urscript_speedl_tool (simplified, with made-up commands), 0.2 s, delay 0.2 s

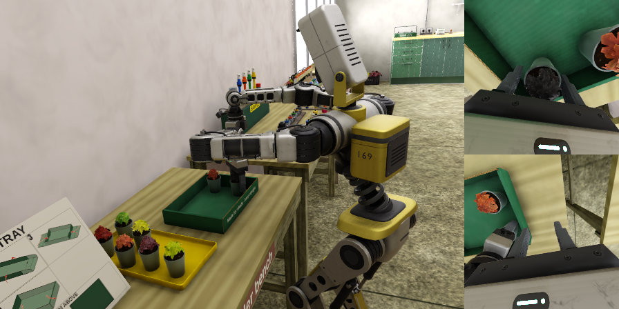R -18 492 1431, 0 100 0, 41 0 91, 50. L -28 608 1296, 0 100 0, -41 0 91, 74. Base. Camera 1454, -3 35 94, 100 9 0

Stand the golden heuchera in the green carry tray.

right: speedl(in_tool([0.000, 0.000, 0.000, 0.00, 0.00, 0.00]), a=5)
right: rq_move(140)
left: speedl(in_tool([0.000, 0.000, -0.047, 0.00, 0.00, 0.00]), a=5)
left: rq_move(83)
set_base([0.000, 0.000, 0.00])
